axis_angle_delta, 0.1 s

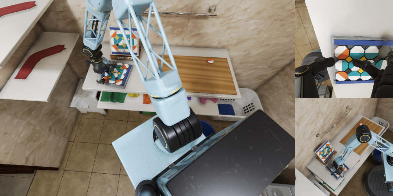R 679 82 52, 4 -4 -100, 66 -75 6, 48, tips 0 -37 159, 30 124 157, 0 35 161, -30 122 159. Camera -5 168 854, 40 -26 -88, -55 -84 0

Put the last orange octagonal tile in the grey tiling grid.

position: -1.5 -4.1 1.4; rotation: 0.07 0.12 -0.99 3.5; gripper: 4.9; thumb: 0.0 -0.1 0.0; index: 0.0 0.0 0.0; middle: 0.0 0.0 0.0; ring: 0.0 0.4 -0.4
